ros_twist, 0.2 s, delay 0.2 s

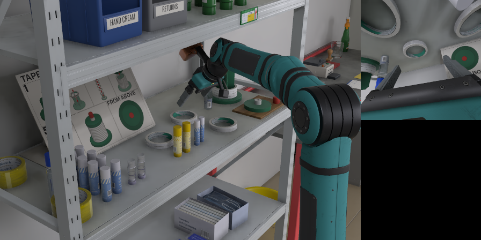R 599 -506 105, 57 -19 -80, 32 95 0, 110. Base. Camera -16 939 715, 38 -83 -40, -91 -41 0

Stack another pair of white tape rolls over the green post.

twist: {linear: {x: 0.000, y: 0.000, z: 0.000}, angular: {x: 0.00, y: 0.00, z: 0.00}}
gripper: {position: 0.110}
cmd_vel: {linear: {x: 0.071, y: 0.221}, angular: {z: 0.00}}
